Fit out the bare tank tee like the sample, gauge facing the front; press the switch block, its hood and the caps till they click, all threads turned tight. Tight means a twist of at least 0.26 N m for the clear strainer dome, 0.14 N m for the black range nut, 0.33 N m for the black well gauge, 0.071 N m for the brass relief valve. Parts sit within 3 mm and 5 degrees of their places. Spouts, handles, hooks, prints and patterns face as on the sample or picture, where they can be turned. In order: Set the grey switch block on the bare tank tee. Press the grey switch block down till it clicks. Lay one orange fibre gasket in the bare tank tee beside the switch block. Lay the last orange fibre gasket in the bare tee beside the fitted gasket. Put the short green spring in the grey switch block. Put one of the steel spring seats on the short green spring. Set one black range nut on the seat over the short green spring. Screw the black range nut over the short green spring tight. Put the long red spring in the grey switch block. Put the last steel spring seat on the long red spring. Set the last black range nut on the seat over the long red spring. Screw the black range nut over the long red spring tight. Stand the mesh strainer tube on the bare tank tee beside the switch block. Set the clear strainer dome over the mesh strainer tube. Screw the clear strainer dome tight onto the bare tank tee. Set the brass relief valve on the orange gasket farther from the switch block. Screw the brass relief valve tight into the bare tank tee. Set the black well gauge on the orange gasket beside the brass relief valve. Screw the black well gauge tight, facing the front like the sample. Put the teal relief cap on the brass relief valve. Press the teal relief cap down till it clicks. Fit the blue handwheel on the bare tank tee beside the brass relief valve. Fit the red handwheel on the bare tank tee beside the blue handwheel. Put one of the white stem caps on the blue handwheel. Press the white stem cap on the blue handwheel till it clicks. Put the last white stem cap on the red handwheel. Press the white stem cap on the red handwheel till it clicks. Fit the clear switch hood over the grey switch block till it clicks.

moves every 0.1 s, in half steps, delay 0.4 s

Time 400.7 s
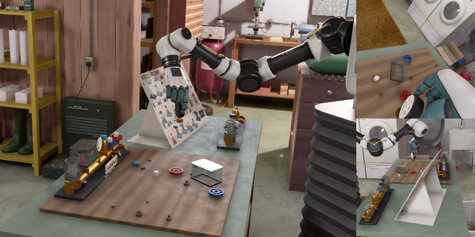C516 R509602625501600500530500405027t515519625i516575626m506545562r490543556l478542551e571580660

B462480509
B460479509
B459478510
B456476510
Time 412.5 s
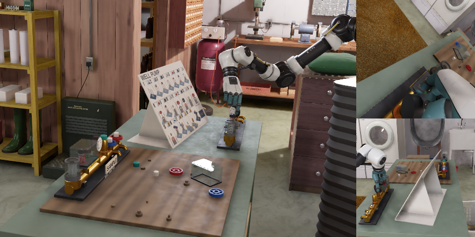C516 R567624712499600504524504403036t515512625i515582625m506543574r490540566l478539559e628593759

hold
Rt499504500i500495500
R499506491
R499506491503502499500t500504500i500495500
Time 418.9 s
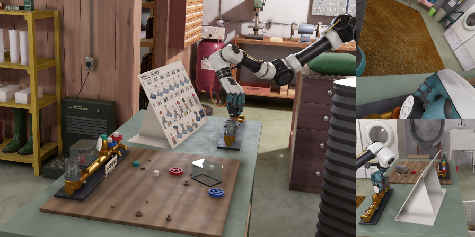C516 R567625712500600501558501418029t515516624i515577626m507543574r490540566l479539560e624589749

R501510492497602501500t503531491i503468490m500500497r500500497l501501497
R501512487499598502500m500500497
R499512487499596502500m500500497r500500497l500500498
R497512486499596502500m500500497l500500498
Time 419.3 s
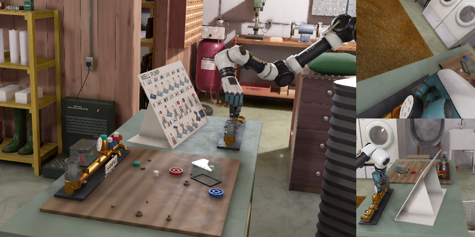C516 R567625712500600501531501405026t515518624i516575625m507543572r490540564l479539557e628592759

R497512486499602502500m500500497r500501497l500500498
R496512488499606504500
R495510490500608504500m500500497r500501498l500501498
R495510490500612504500
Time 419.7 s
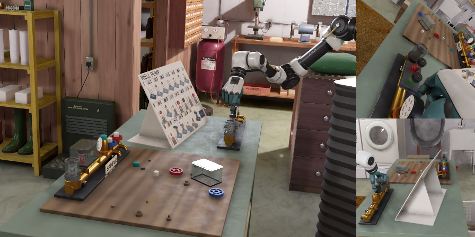C516 R567625712499600501454500411025t515519624i514575625m507543568r490540560l479540554e638597772

R497510492500614504500
R498508495500616504500m500501499r499501499l500501499
R498508495501618503500
R498508495501618503500
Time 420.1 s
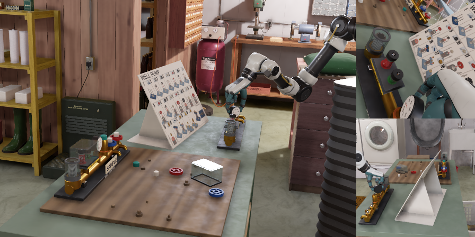C516 R567625712499600501407499464025t514519624i514575625m507544564r490541557l479540552e649609758

R500506496503618503500i506467490m500501500r500502499
R500506496503612503500
R500506496501574503500
R498506493502534501500
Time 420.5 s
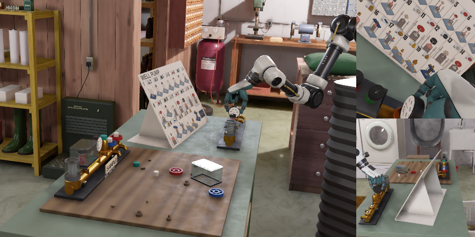C516 R567625712499600501409499542026t513519624i514576625m507544563r490542556l478542551e654612732

Rt507529492
hold
hold
Rt503515497i500483496
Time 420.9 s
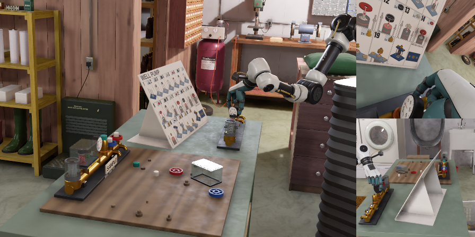C516 R567625712498600502450497587026t512520624i517576626m507545563r490543556l478542550e648605718

R498506493502498501500t499500500i500499500
R498506493502492501500t499498500i500502500
R498506493502480501500t500496500i501504500
R498508495501446498500t501492500i500505500m500499503r500499502l500499501
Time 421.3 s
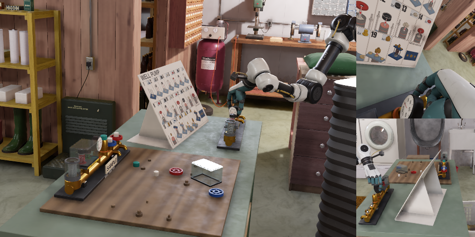C516 R567625712499600503452497587026t513520624i518576626m507545563r490543556l478542550e648604717

R499508497501410498500t502494500i499505500m500499506r500496504l501498505
R499506497501390498500i498501500r500499505l500499504
R500506496501388498500t502500500m500500506r500499503l501498504
R497508492501388498500i499498500m500500505r500501504l500499504
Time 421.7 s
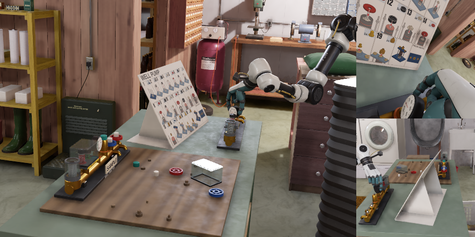C516 R567625711498600503443496582031t512517624i518580626m507545563r490543556l478542550e649605718

R495508492500384500500m500499505r500500504l501499504
R497508490500386500500l500501503
R499508491501390498500r500500502l501500502
R499508491501392498500l500500501
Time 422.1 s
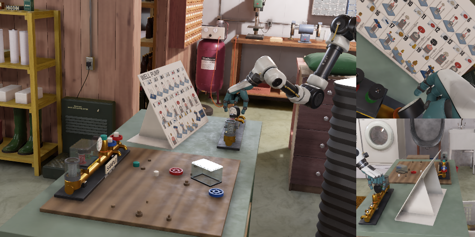C516 R567625712498600502402497522036t514512624i516582626m507544570r490541561l478539555e655612732

R497506490501394496500r500499501
R497508492500398496500r500499501
R496506494500404496500
R495506496500406496500
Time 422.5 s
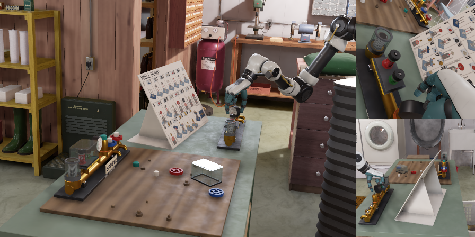C516 R567625711497600501416498446035t515512624i515581626m507543574r490541565l479539559e650610758

R497504497501404496500
R496504499501402498500
R497506497501394498500
R500506494501396496500
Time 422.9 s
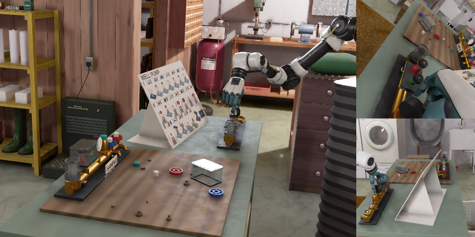C516 R567625711498600500471500404035t515512624i515581626m507543574r490540566l478539560e638598771

R504504491501428496500
R503504493501470496500
hold
hold
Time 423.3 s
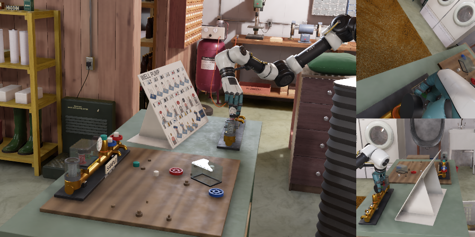C516 R566625712499600500529500404035t515512624i515581626m507543574r490540566l478539560e628592760

hold
hold
Rt500505501i499495500
hold
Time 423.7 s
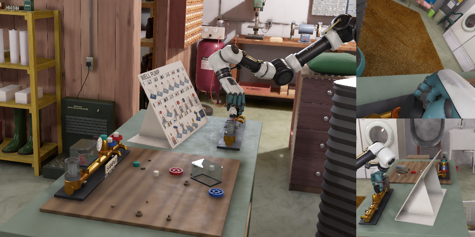C516 R567625712501600500558499418035t515512624i515581626m507543574r490540566l478539560e624589749

Rt500505500
R501504496500500500500t500499500i500493500
hold
R500506496500508500500t501505499i501493499
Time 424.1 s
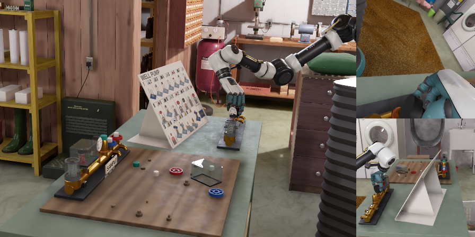C516 R567625712501600500558500418031t515514624i515579626m507543574r490540566l478539560e624589749

R500506496502546501500t502518497i503482496m500500498r500500498l501501498
R499508497502584501500t502529493i504472491m500500497r500500497
R500508496499602502500t503531492i504468489m500500497l501500497
R501510492499602502500t503532492i504467489m500500497r500500497l500500498
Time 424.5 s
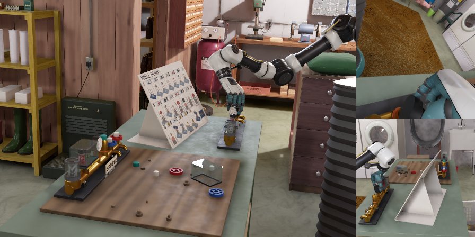C516 R567625711500600500557499418030t515514625i514575626m507543574r490540566l478539560e624589750

R501512487499600502500t504531492m500500497r500500497l500500498
R501512487499598502500m500500497l501500498
R499512487499596502500m500500497r500500497l501501498
R499512487499598502500
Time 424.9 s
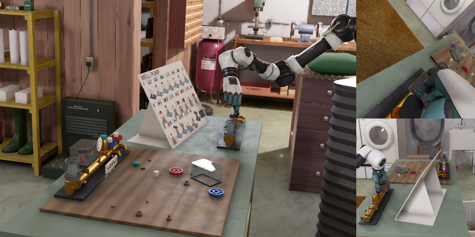C516 R567625712499600500514500401026t514518624i515575626m507543571r490540563l479540557e630593765

R498510489499604504500m500500497r500501497l500500498
R498510489499608504500m500500497l500500498
R497510490499614504500
R498510493500614504500
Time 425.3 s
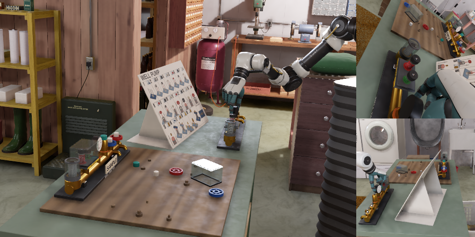C516 R567625712498600500440499420026t515518624i514574625m507543567r490540560l479540554e640600772

R498508493503616503500m500501499r499501499l500501499
R500508494503618503500
R500508494500618504500
R500506494500618504500m500501499r500502499l500501499
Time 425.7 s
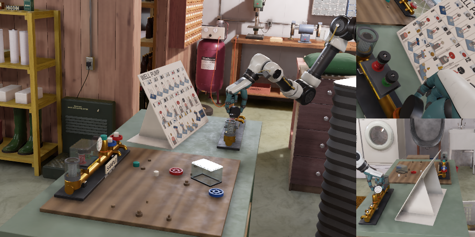C516 R567625712498600500402498482025t513518624i514574625m507543564r490541557l479540552e652612752

R500506494501612503500
R500506494502574501500
R500506494502534501500
hold
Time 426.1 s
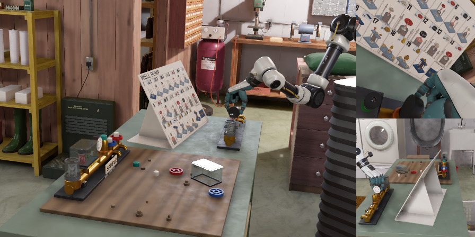C516 R567625712498600502413497550026t513519624i514575626m507544563r490542557l478541552e654611728

hold
Rt502523494i504474493
R498506493503498499500t500508499i501491499
R498506493503492499500t500499500i500501500
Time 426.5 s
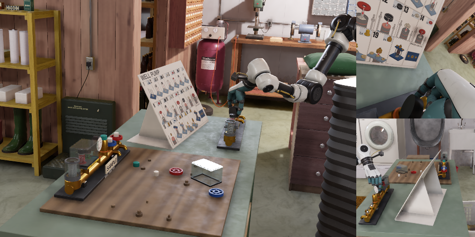C516 R567625712498600503450496587026t514519624i514575626m507545563r490543556l478542551e648604718

R498506493501480498500t500497500i500503500
R500506496500446500500t499495500i500504500
R500508496501410498500t500493500i501505500m500499505r500498504l500498503
R499508497501390498500t500495500m500499506r500499503l500499503
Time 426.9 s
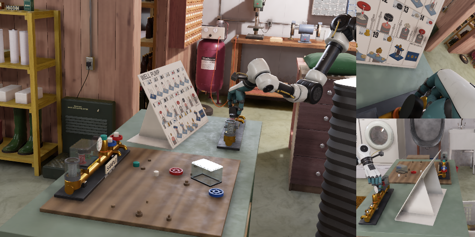C516 R567625712499600503449496586027t515519624i513576626m507545563r490543556l478542551e648604718

R498506495501386498500t500498500i501501499m500500506r500498507l501498506
R497506492500388500500t501500500m500500506r500499504l501499503
R495508490500388500500i501499500m500500505r500500504
R497508490500388500500m500499504r500500502l500500502
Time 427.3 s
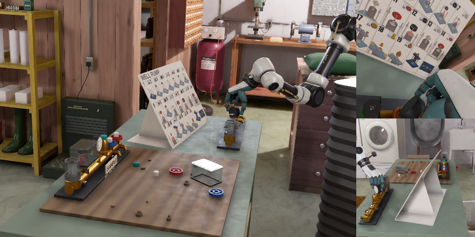C516 R567625712499600503423497564034t514514624i514581626m507545563r490543557l478542551e653609724

R497508490501388498500r500500502
R500506489501392498500i500499500r500500502
R499506491500394496500r500500502l500500502
R499508491500400496500r500499501
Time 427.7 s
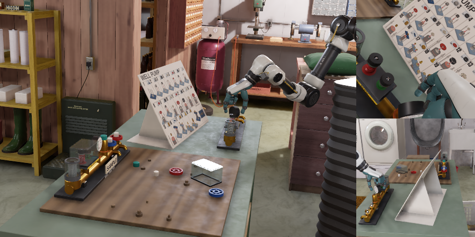C516 R567625712497600502400497491036t515512624i515582625m507544572r490541563l479540556e654613745

R496506494500404496500r500499501
R495506496501404496500l501499500
R494504498501402498500
R496504499501402498500
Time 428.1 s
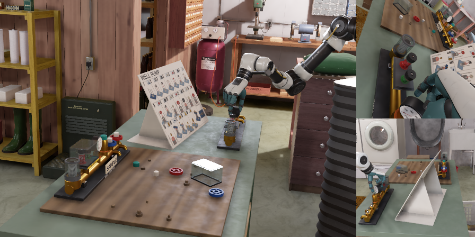C516 R567625711498600501442499419035t515512624i515581625m507543574r490541565l478540559e644604768

R499504497501396496500
R500504494501396496500
R502504490500428496500
R503506493501468496500
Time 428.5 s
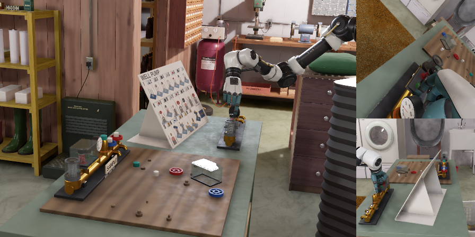C516 R567625712498600501496501400035t515512624i515581625m507543574r490540566l479539559e633595768

R501506496503492499500
hold
hold
R500504496t500505500i500495500
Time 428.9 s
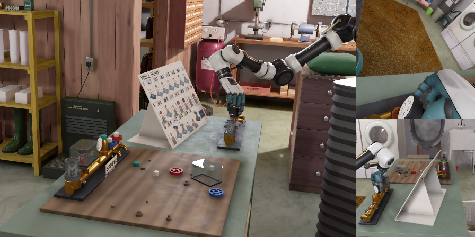C516 R567625711500600499556500417035t515512624i515581625m507543574r490540566l479539559e624590750

R500504496
Rt500505500i500495500
Rt500504500i500495500
R501506496500502500500t500504500i500499500
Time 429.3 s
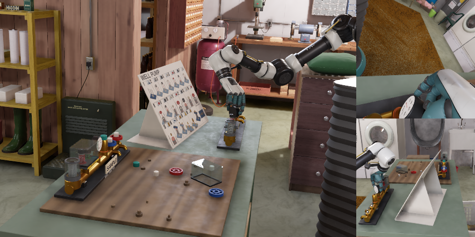C516 R567625712500600500559500419035t515512624i515581625m507543574r490540566l479539559e624589749

R500506496500508500500t500510499i501489498m500500499r500500499
R500506496502544501500t502521496i503478495m500500497r500500497l500500498
R500506494502582501500t503530491i504468490l501500497
R500508494500602500500t503529492m500500497r500500497
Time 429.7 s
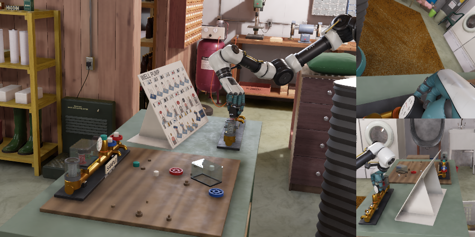C516 R567625712500600500559500419028t515516624i515577626m507543574r490540566l479539559e624589749

R501510492497602501500t503530492i504467490m500500497r500500497l501501497
R500512489499600502500m500500497r500500497
R499512487499598502500m500500497r500500497l500500498
R499512487499598502500m500500497r500500497l500500498
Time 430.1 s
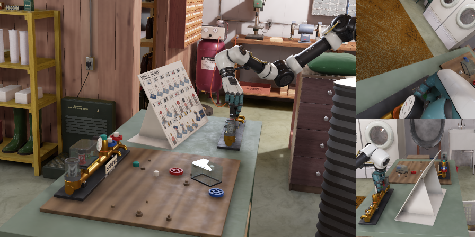C516 R567625712499600501524501403025t515520624i515575625m507543571r490540563l479539557e628592759

R498512489499600502500
R496512488499602502500t504530491m500500497r500501498l500501498
R495512490500606504500
R495510492500610504500
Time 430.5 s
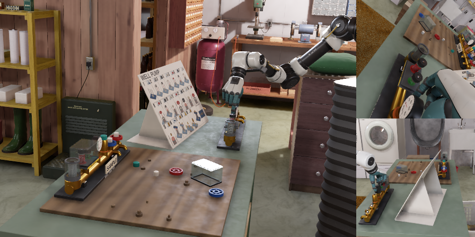C516 R567625712498600500464500407025t514520624i516575625m507543568r490540560l479540555e637597773

R497510492500612504500t505530491m500501499r499501499l500501499
R498510495501614503500
R498508495501616503500
R498508495503614503500t506529491m500501499r500501499l500501499
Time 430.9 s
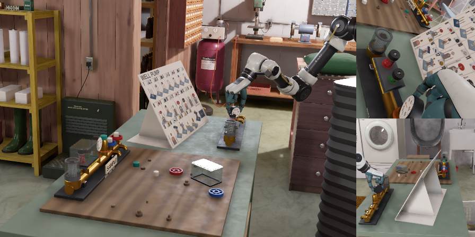C516 R567625712498600501408498461025t514520624i516575626m507543564r491541558l479540552e649609759

R498508495503616503500
R499506497501602503500
R499506497501562503500
hold
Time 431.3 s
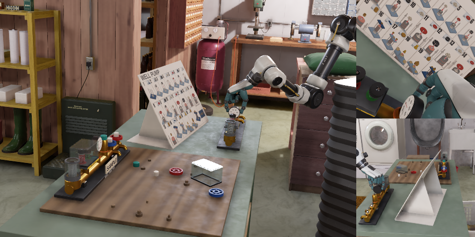C516 R567625712498600502407498537025t514520624i516575626m507544563r490541557l478541551e655612734

hold
hold
R498506495
Rt503520496i501478495r500501500
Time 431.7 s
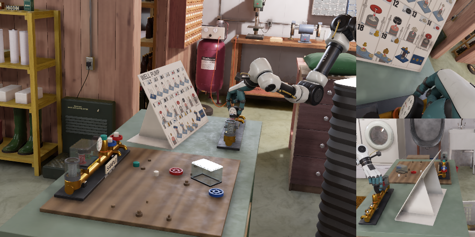C516 R567625712498600503441496581025t515520624i516575626m507545562r490542556l478542551e650606720

Rt500505499i500495499r500501500
R498506495500498500500t500498500i500501500r500499500
R500506496500492500500t500496500i501503500r500499500
R499506497500474500500t500492500i501506500m500500501r500499501l500500501
